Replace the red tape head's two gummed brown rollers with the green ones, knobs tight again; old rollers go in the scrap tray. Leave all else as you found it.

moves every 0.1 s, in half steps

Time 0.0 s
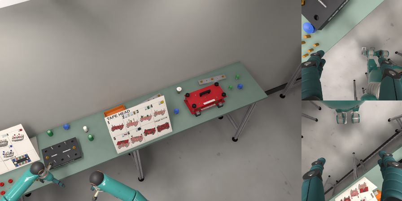C557 R425887353500600500406500534126t500425646i512574647m488574647e483864323 L338911375500600499594500466126t500575645i512426647m488426647e294874319

hold
E490508
E465529
E431556
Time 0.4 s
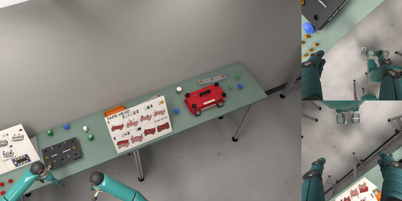C557 R425887353500600500406500534126t500425646i512574647m488574647e483864323 L338911375500600499594500466126t500575645i512426647m488426647e294874319

E401581
E385593
E388591
E410573
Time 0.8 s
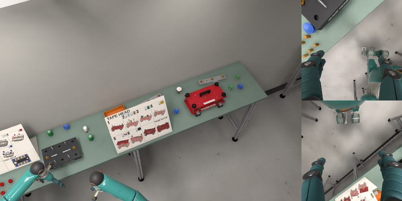C557 R425887353500600500406500534126t500425646i512574647m488574647e483864323 L338911375500600499594500466126t500575645i512426647m488426647e294874319

E445545
hold
hold
hold
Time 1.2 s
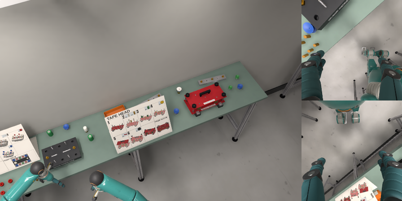C557 R425887353500600500406500534126t500425646i512574647m488574647e483864323 L338911375500600499594500466126t500575645i512426647m488426647e294874319

hold
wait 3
R500494500e499494498 L500494500e494502507
R499484498e499484496 L499484498e488500513
R499472498e498472494 L499472498e487492516
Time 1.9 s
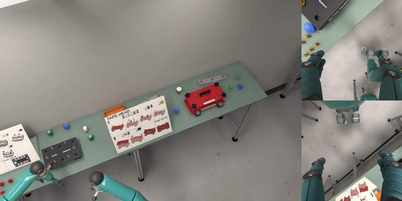C557 R425885353500600500406500534126t500425646i512574647m488574647e483863323 L338910375500600499594499465126t500575645i512426647m488426647e293874320

R499464498e497464492 L499464498e488482515
R499456498502500499500e494458489 L500456500e491476516
R499448498e490454489 L500448500500500500500e494474517
R500448500e490456491 L500450500502500499500e495472515
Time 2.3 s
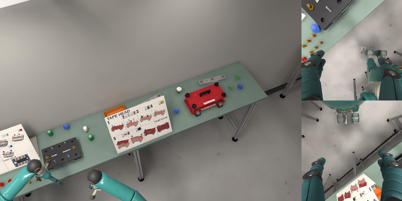C557 R425875353500600501406500534126t500425646i512574647m488574647e481854321 L338900375500600500594499465126t500575645i512426647m488426647e291870323

R500456500e493458492 L500456500e495470510
R500460500e495460493 L500460500e497468510
R500458500e495458491 L500458500e496466508
R500458500e497458492 L500460500e498466507
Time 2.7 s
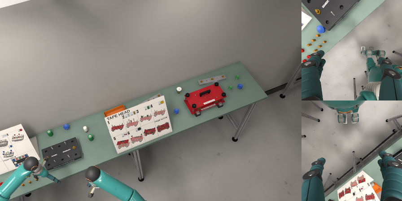C557 R425866353500600501406500534126t500425646i512574647m488574647e480845319 L338890375501600500594500465126t500575645i512426647m488426647e290863325

R499458498e495458493 L500458500e498464505
R499456498e495456491 L500456500e499462504
R499458498e495456491 L500456500e499462503
R500460500e497460492 L499460498e498462501
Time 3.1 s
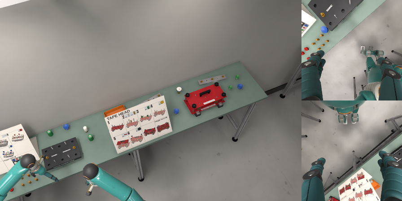C557 R425857352500600501406500534126t500425646i512574647m488574647e479835317 L338882375501600500594500466126t500575645i512426647m488426647e290855326

R500458500502500499500e495458491 L499458498502500499500e497458497
R499458498e497458492 L500458500e498456494
R499458496e495456491 L499458498e500452494
R499458498e495456491 L499458498e501450491
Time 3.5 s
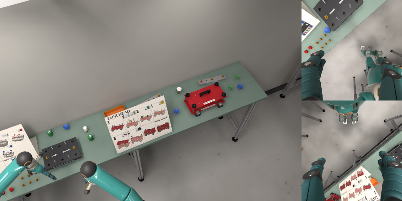C557 R425848352501600501406500534126t500425646i512574647m488574647e478826315 L338873374501600501594500465126t500575645i512426647m488426647e290845325

R499458498e495458491 L500458500e502446489
R499456498e493456488 L500456500e503440484
R500456500e491456486 L499454498e505434479
R500458500e490456484 L499456498e508430476
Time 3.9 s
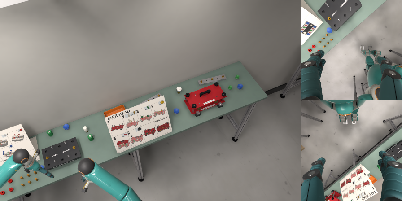C557 R424839352501600501406500534126t500425646i512574647m488574647e476816313 L338864374501600501594500465126t500575645i512426647m488426647e291832322

R500460500e488460485 L500460500e511428472
R501466504e488464483 L501466502e514428474
R502478506e489466481 L501476504500500500500e518428474
R503490508498500501500e490478484 L502488506498500501500e519444482
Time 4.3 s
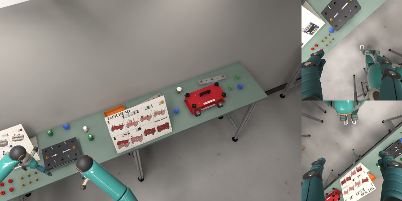C557 R425830352501600501406500534126t500425646i512574647m488574647e474808309 L338855374500600501594500466126t500575645i512426647m488426647e294816316

R503502509496500501500e494494496 L503500508
L502506506498500501500
R499500504
L499492498
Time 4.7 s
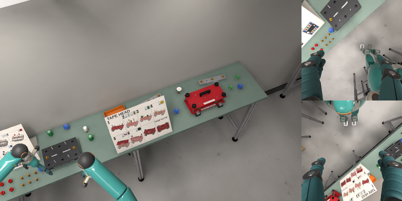C557 R425832354500600499406500534126t500425646i512574647m488574647e473808309 L338856376500600498594500465126t500575645i512426647m488426647e296813316

hold
hold
hold
L498498501
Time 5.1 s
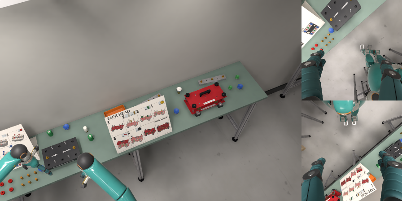C557 R425831353500600500406500534126t500425646i512574647m488574647e473808309 L338855375500600499594500465126t500575645i512426647m488426647e296813316

L493498498501502497500
L490498495501506496500e485508495
L488500496501508496500e485508493
L486500497502510493500e482512492
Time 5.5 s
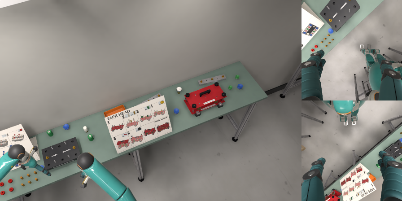C557 R425830353500600500406500534126t500425646i512574647m488574647e473807308 L336855375502600500593498462126t500575645i512426647m488426647e293814315

L484504497502512493500e478518493
L482504496502514493500e475522494
L483504495501516491500e475524494
L485508495500518489500e473530497
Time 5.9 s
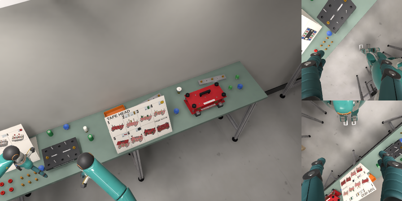C557 R425831353500600500406500534126t500425646i512574647m488574647e473807308 L333856374509600500588493453126t500575645i512426647m488426647e288819314

L488512496502522489500e473534501
L490514497502526489500e474536503
L495516498502528489500e476538509
L501520497502532489500e478540515
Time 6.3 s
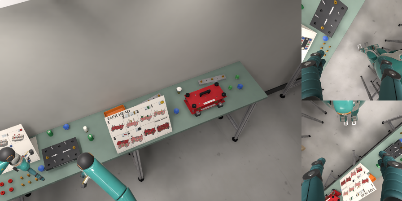C557 R425831353500600500406500534126t500425646i512574647m488574647e473808309 L331859373516599499579487440126t500575645i512426647m488426647e283827315

L508520499502536489500e481540518
L515522501502538489500e486542526
L524522502505542490500e493542532
L532518501505546490500
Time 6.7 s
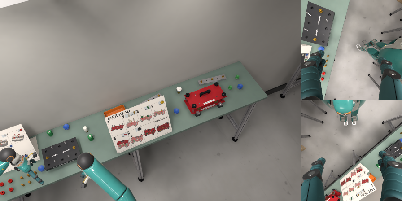C557 R425831354500600500406500534126t500425646i512574647m488574647e473807308 L335864373525597496554482418126t500575645i512426647m488426647e279836320

L540516500505548492500e502536542
L547514500508550493500e508532544
L555512499508550493500e516526550
L561512503505550492500e524520553
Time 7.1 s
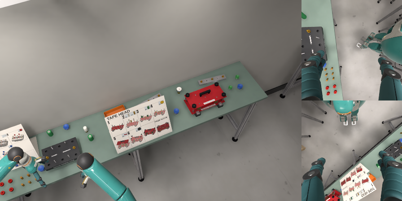C557 R425831353500600500406500534126t500425646i512574647m488574647e473807308 L344867373528595490520484403126t500575645i512426647m488426647e281843330

L568506505508548493500e531514555
L573502503509546495500e538506558
L577500500509546495500e543498554
L577496495509546497500e546490549
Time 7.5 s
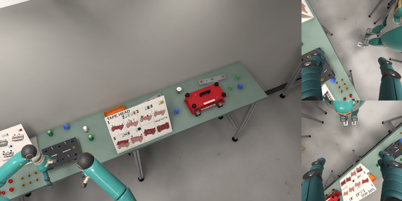C557 R425831354500600500406500534126t500425646i512574647m488574647e473807309 L360868374528595485484490402126t500575645i512426647m488426647e289845342

L573492490511544500500e550478543
L570492487510544505500e554476542
L567488486512542504500e553470534
L562490484513540506500e553466528
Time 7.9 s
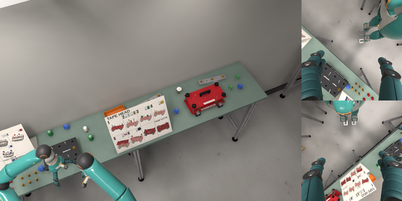C557 R425831353500600500406500534126t500425646i512574647m488574647e473807308 L375867371521596485452497412126t500575645i512426647m488426647e301839351

L555488482514536508500e550462520
L551490481514534508500e549464516
L544490482512530510500e546462511
L538490482512528510500e544460505
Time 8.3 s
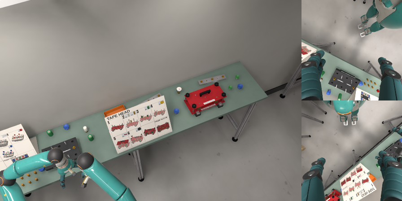C557 R425831353500600500406500534126t500425646i512574647m488574647e473807308 L386865367511599490431500427126t500575645i512426647m488426647e311831355

L532490484512524509500e536462500
L529492487510520509500e533466498
L526494489509518507500e533470498
L522492490508514505500e526472495
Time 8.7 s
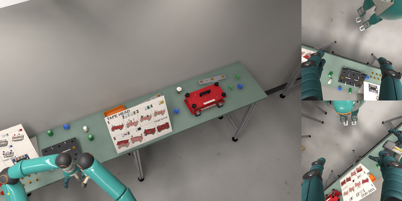C557 R425831353500600500406500534126t500425646i512574647m488574647e473807308 L392863365504600496420501440126t500575645i512426647m488426647e319824355

L517494494507510506500e520480497
L513496495504506505500e516486498
L509496497503504503500e514488497
hold
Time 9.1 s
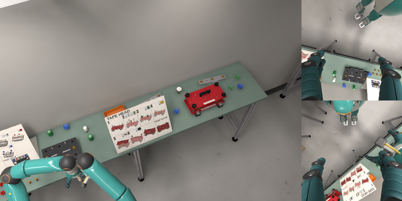C557 R425830353500600500406500534126t500425646i512574647m488574647e473807308 L395862364500600500417500444126t500575645i512426647m488426647e323820354

hold
hold
hold
hold
